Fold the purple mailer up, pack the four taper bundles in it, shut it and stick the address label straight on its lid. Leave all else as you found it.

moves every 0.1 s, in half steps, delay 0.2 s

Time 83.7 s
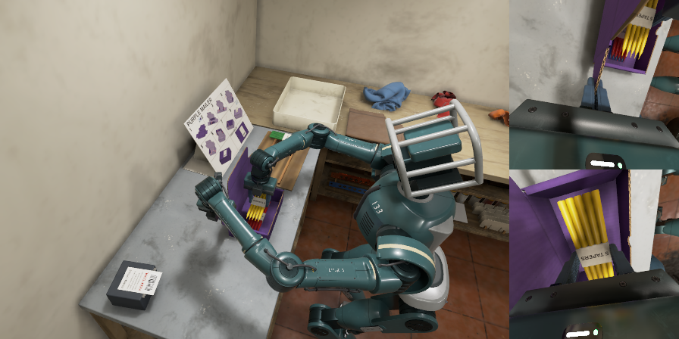C544 R511736449500600500595500469054e566690499 L479716421511594532595500467002e524685352

R499534502
R499516502500500500516
R500506500
hold
hold
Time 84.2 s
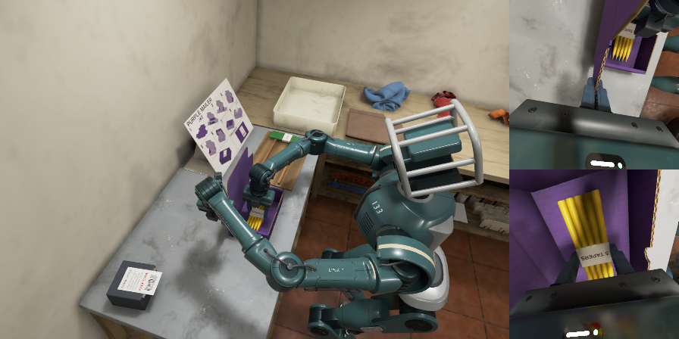C544 R510749449500600500595500468059e566697499 L478716421511594532595500467002e524685352

hold
hold
R503454505
R506410514
R523404545
R542428579500502500500
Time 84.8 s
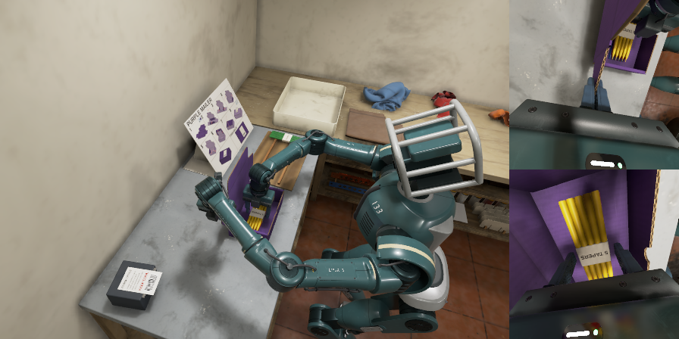C544 R510746449500600500595500468070e566696500 L478716421511594532594500467002e524685352

R554458606500518500500
R558480615501536498500
R558496619501552498500
R554500620501558498500
R552502626500556500500
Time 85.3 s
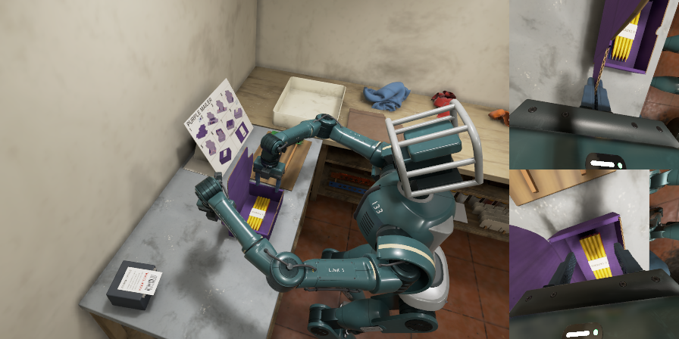C544 R521730470499600500590501457070e578689517 L479716421511594532595500467002e524685352

R548502627498550499500
R541502627499546497500
R538504625501544498500
R534506629503544499500e571500533
R533506628500542500500e563500526
